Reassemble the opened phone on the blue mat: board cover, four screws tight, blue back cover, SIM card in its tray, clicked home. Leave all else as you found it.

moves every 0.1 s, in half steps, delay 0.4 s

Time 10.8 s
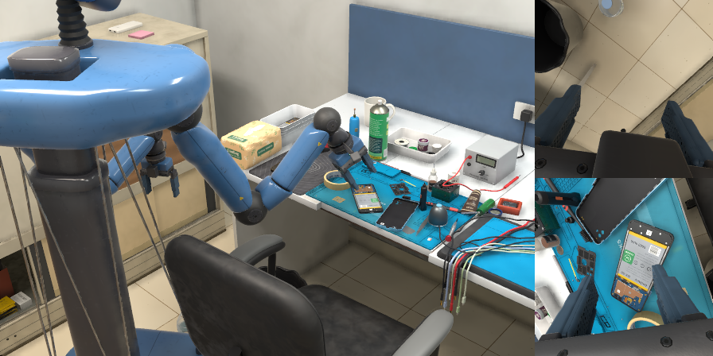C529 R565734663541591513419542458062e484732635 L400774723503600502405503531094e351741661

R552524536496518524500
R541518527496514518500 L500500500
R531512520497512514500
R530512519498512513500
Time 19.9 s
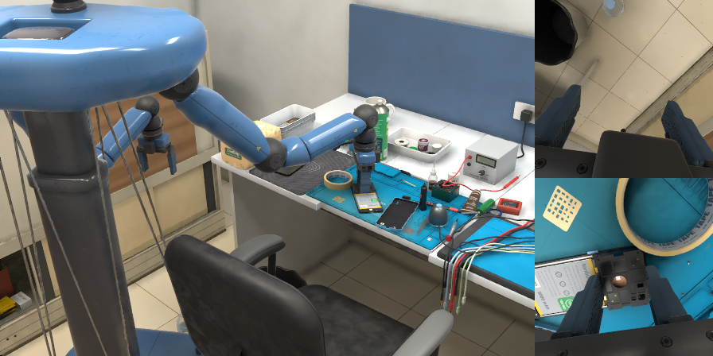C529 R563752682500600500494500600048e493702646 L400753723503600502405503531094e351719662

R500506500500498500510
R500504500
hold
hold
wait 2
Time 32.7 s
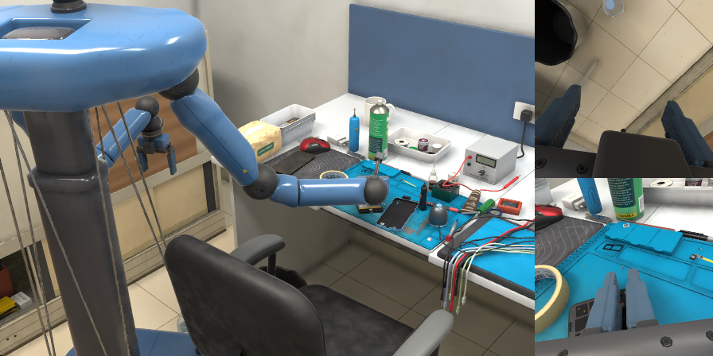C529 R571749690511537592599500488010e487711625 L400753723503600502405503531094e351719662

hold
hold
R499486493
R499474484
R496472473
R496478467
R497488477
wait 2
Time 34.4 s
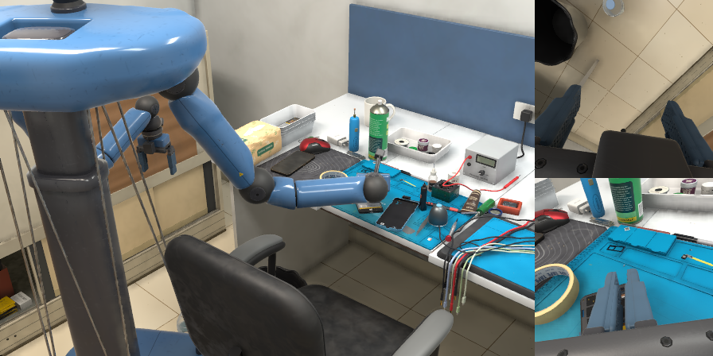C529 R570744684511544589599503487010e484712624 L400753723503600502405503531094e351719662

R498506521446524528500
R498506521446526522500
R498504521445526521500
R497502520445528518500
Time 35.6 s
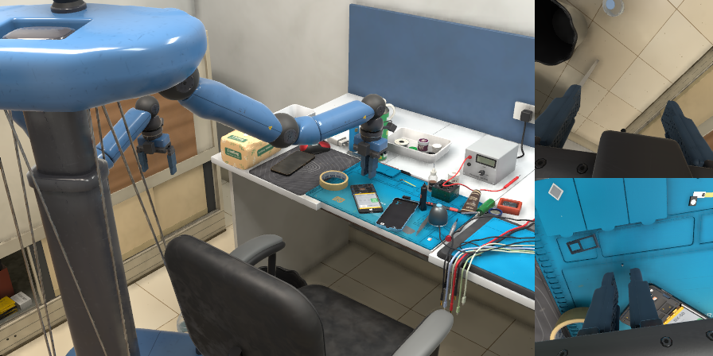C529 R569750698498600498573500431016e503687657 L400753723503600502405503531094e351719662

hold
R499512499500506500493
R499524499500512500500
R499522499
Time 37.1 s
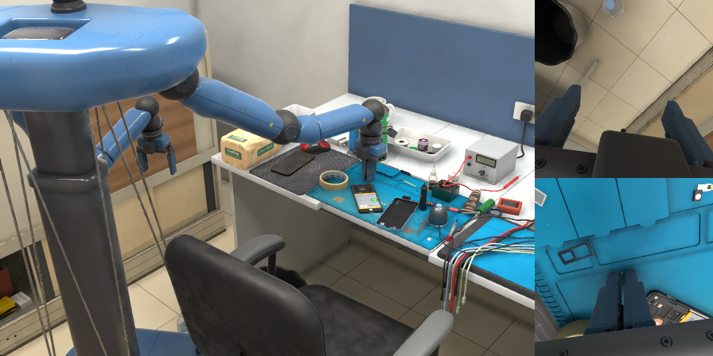C529 R569754697498600497569500427008e503686658 L400753723503600502405503531094e351719662

hold
hold
hold
hold
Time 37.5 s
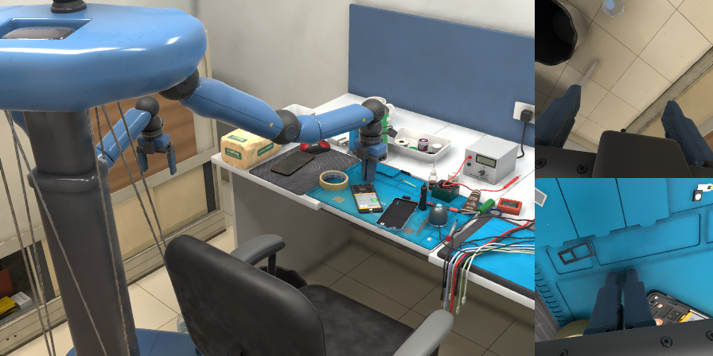C529 R569754698498600497569500427002e503686658 L400753723503600502405503531094e351719662

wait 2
R490496498500494500500
R480492497500486500500
R468492495500476500500
R460496494500472500500
R475500497500482500500
hold
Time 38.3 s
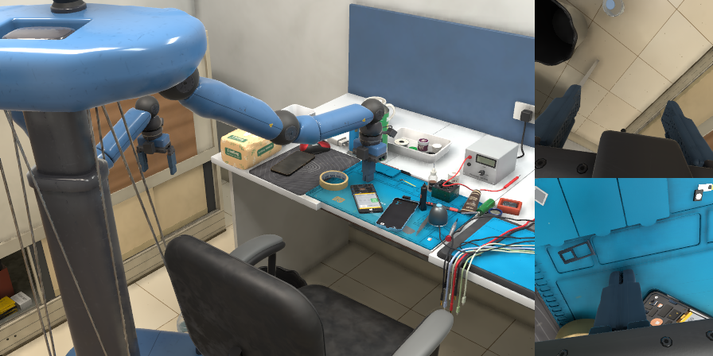C529 R568754697498600497571500430002e501690657 L400753723503600502405503531094e351719662

R500500500
hold
hold
R497502500500498500510
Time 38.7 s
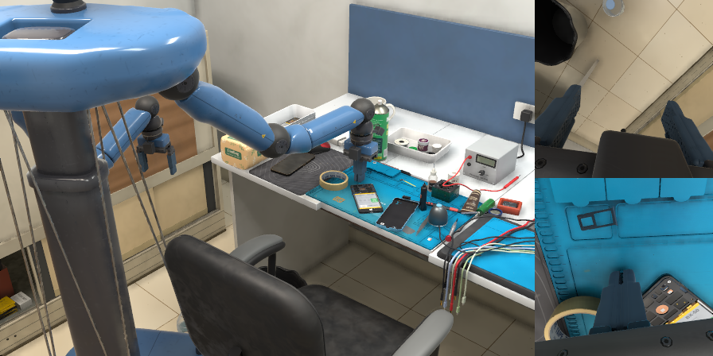C529 R562753697498600497581500441002e496695655 L400753723503600502405503531094e351719662

R494506500500496500500
R494506500500496500500
hold
hold
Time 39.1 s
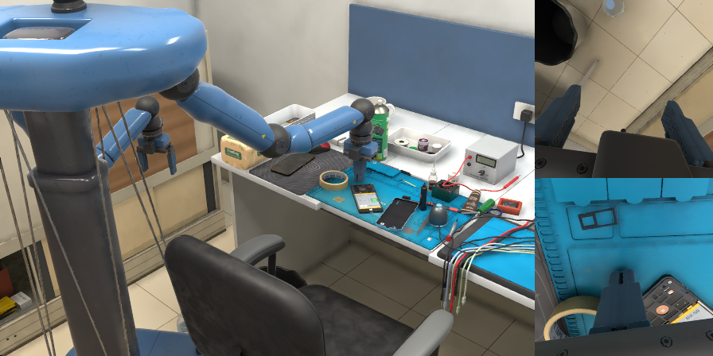C529 R562753697498600497581500441002e496696655 L400753723503600502405503531094e351719662

hold
hold
R510498513506504497497
R520496526509506494500
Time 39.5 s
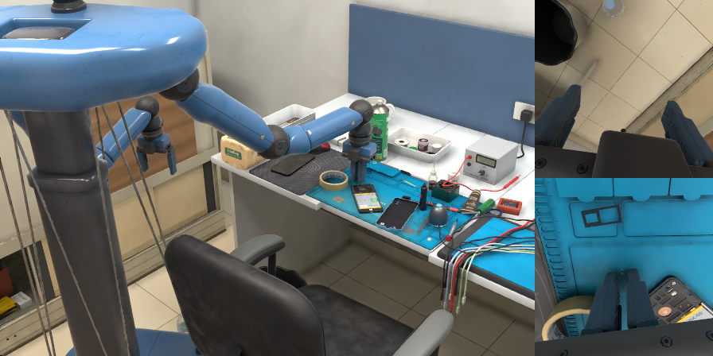C529 R561754697498600497582500443012e495696655 L400753723503600502405503531094e351719662

R518498524507504496500
R511502517504502496500
R506502509503502497500
hold
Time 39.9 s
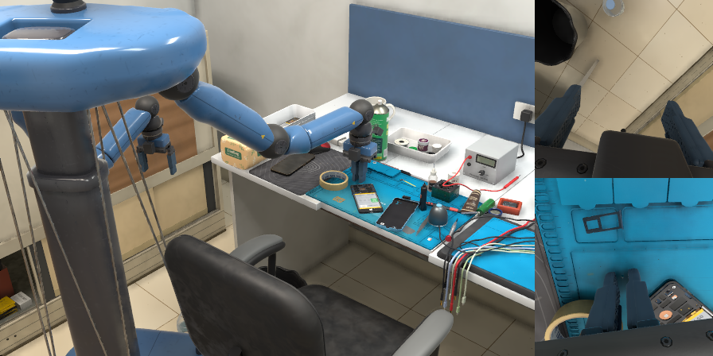C529 R563754699500600500581500441010e496695655 L400753723503600502405503531094e351719662

hold
R500500500500500500497
hold
hold
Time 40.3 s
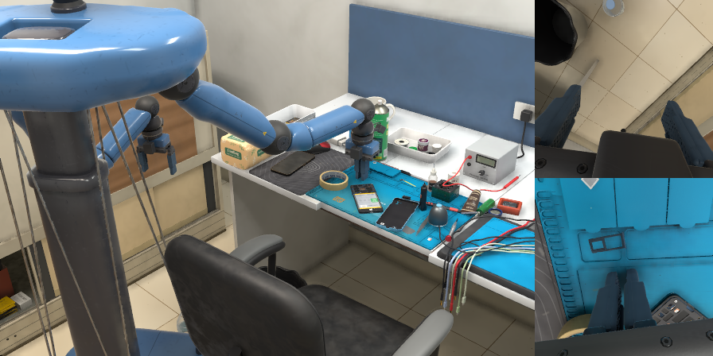C529 R565754702502600503580500440009e497694656 L400753723503600502405503531094e351719662

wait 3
R500500500500500500497
hold
R500500500500500500504
hold
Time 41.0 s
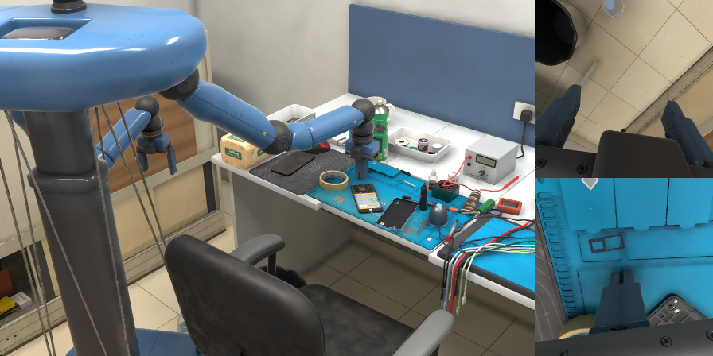C529 R565754702502600503580500440003e497694656 L400753723503600502405503531094e351719662

hold
hold
hold
hold
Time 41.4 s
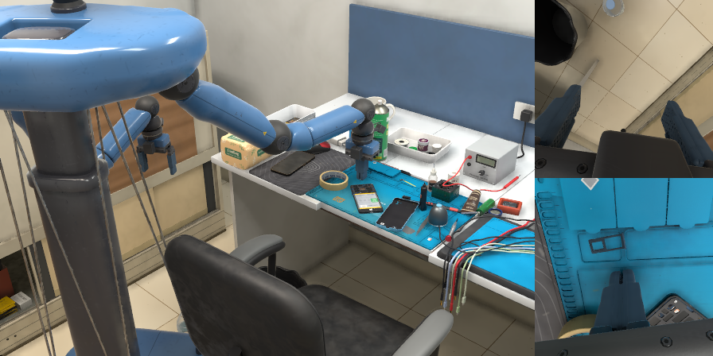C529 R565754702502600503580500440002e497693656 L400753723503600502405503531094e351719662

R500480500
R503464497504498499500
R510466485521490496500
R517478472538482493500
R523488463552476491500
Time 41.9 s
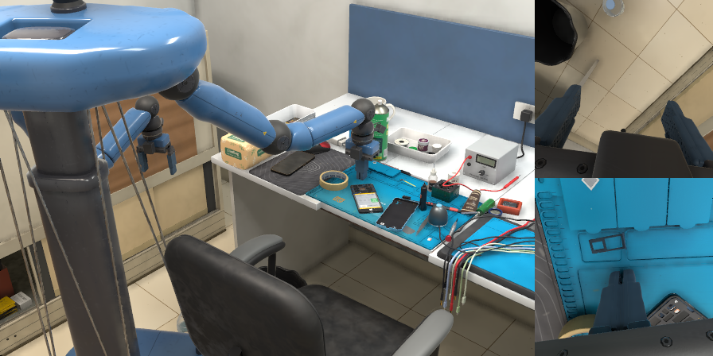C529 R565754702502600502580500440003e497694656 L400753723503600502405503531094e351719662

R530494459561474485500
R532496458562474481500
R529494458560474478500
R527492456560476475500
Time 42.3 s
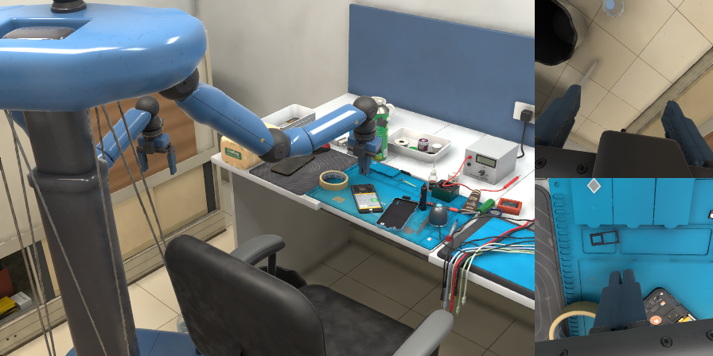C529 R567747698505597523586508449003e494701645 L400753723503600502405503531094e351719662

R529492455561478474500
R530490454561482471500
R529488455555486471500
R516490470536492482500
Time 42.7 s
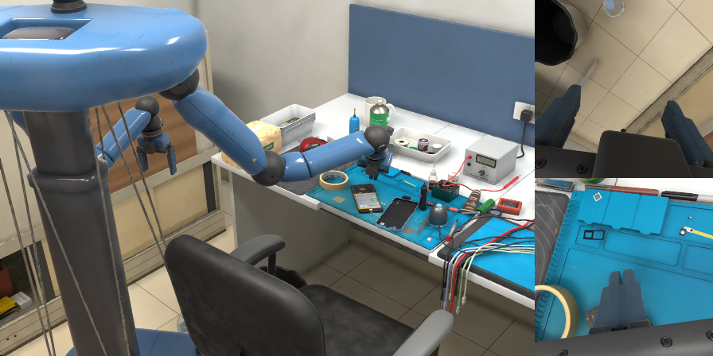C529 R574746689509575565595513473003e491707630 L400753723503600502405503531094e351719662

R504494490513498493500
hold
hold
hold
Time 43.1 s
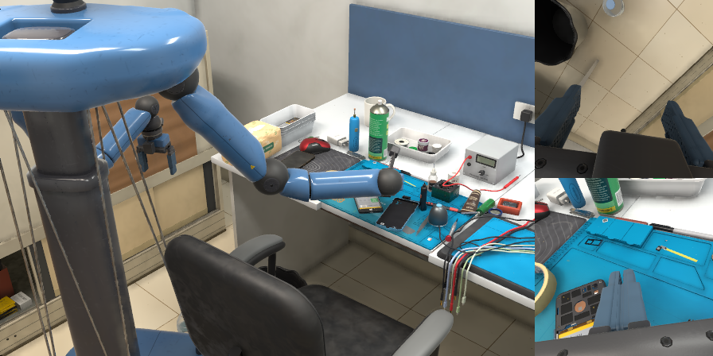C529 R580744678511540591599501488003e496705621 L400753723503600502405503531094e351719662

hold
R474502511500496500500
R449504522500492500500
R436504526500490500500
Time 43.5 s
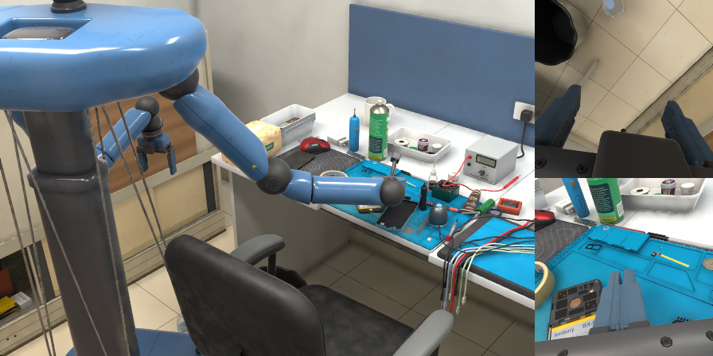C529 R580744678511537592599500488003e496705621 L400753723503600502405503531094e351719662

R436502526500490500500
R439504526500490500500
R442506523500490500500
R446506522500490500500
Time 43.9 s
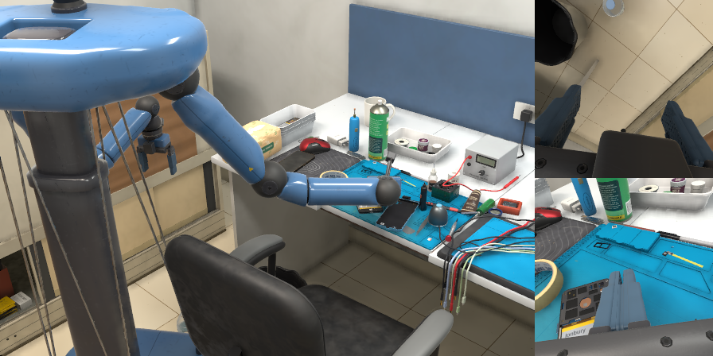C529 R573745681508538592600500492003e489710622 L400753723503600502405503531094e351719662

R455508517500492500500
R473512510
R490514504
R500508500
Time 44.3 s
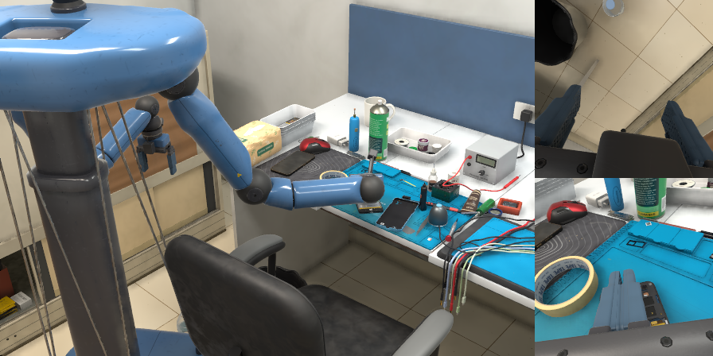C529 R560746687501538593600500499003e480715624 L400753723503600502405503531094e351719662

hold
hold
hold
R500500500
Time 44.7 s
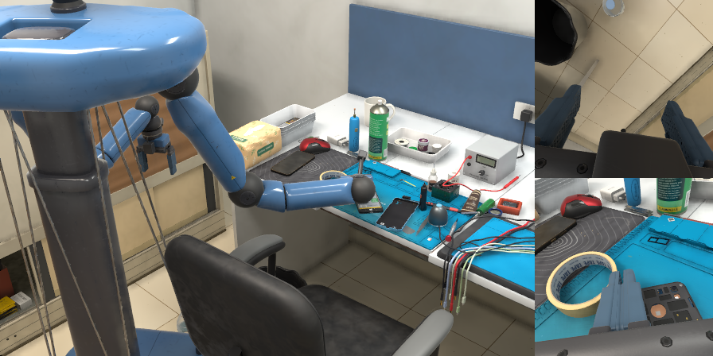C529 R555748689499538593600500502003e477716624 L400753723503600502405503531094e351719662

R500502500
R500504500
hold
hold
R500500500
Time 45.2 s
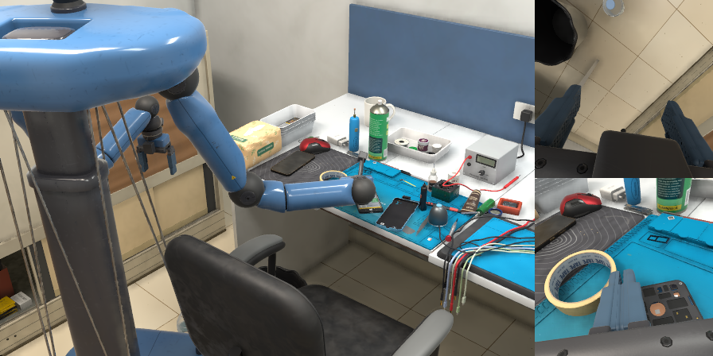C529 R555749689498538593600500502003e478716624 L400753723503600502405503531094e351719662

hold
hold
R500500500500500500506
hold
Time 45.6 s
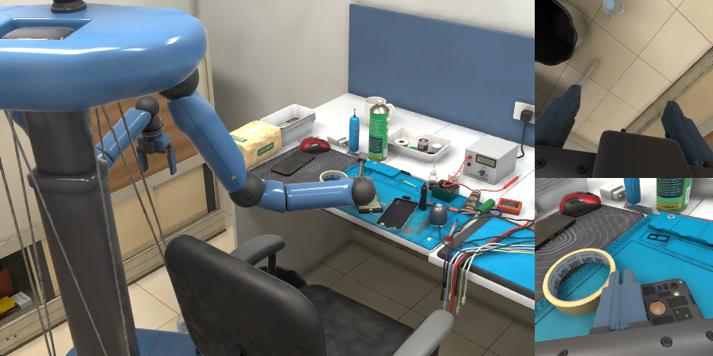C529 R555749689498538593600500502003e478716624 L400753723503600502405503531094e351719662

hold
hold
hold
hold
